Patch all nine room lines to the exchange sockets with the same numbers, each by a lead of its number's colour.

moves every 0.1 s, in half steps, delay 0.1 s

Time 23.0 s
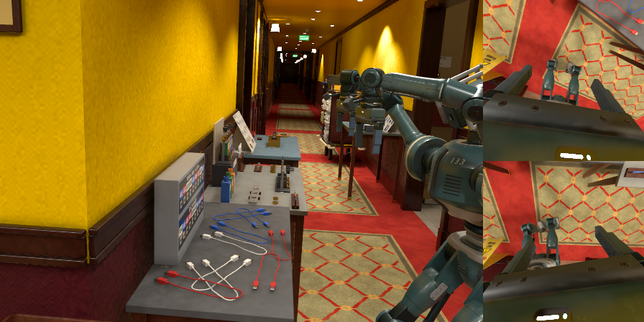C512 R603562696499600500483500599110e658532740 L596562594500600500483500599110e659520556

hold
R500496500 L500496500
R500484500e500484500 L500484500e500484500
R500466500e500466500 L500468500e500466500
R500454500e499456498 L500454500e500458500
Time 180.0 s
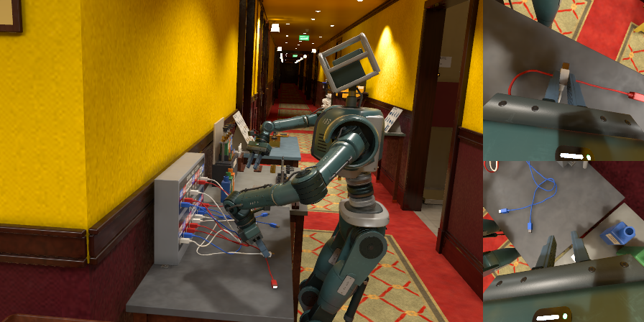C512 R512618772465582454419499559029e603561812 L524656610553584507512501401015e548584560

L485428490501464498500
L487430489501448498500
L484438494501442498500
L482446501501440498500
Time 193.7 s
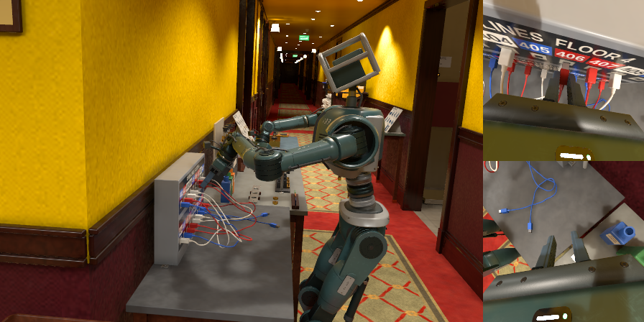C512 R512618772465582454419499559029e604561812 L464614667443582506510499599015e520576593

L471500502
L467500501
L469502500
L475502501501498504500
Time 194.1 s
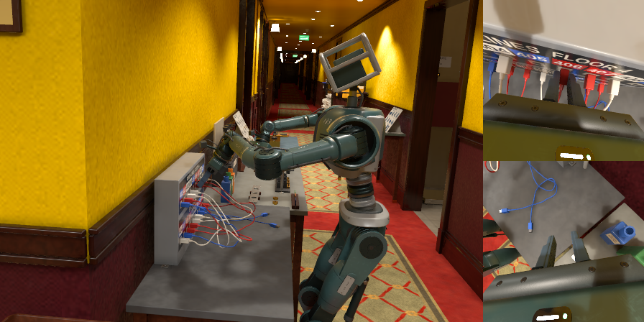C512 R513617772465582454419499559029e604561812 L461614668445583506511500599015e519576595

hold
hold
L489500499
L499500498
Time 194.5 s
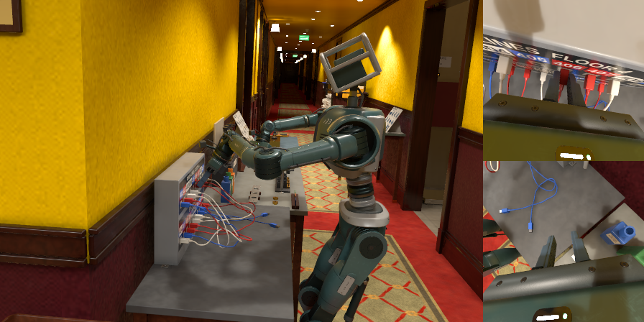C512 R513618772465582454419499559029e604561812 L461614668445583506510500599015e519576595

L502500499
L502500499
hold
hold
L502500499500500500514
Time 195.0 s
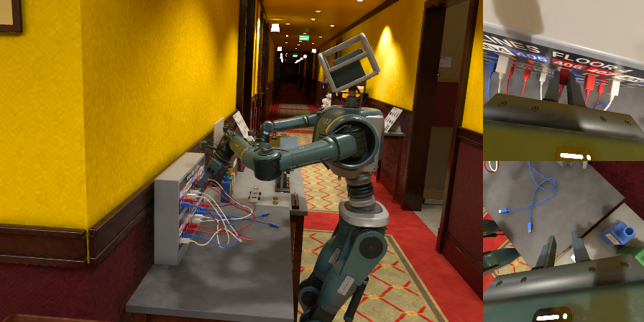C512 R512618772465582454419499559029e603561812 L461614668443582506510499599015e520576594

hold
hold
hold
R512498490500490500500 L508484500
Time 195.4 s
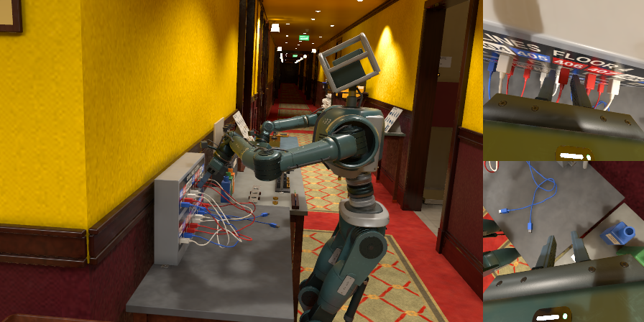C512 R512618772465582454419499559029e603561812 L462614667443582506510499599029e520577594

R532494474500472500500 L524456497
R553490460500458500500 L542436486e502468479
R567488450500448500500 L556432470499500498500e509464464
R574486444500442500500 L560450446499500496500e522474444
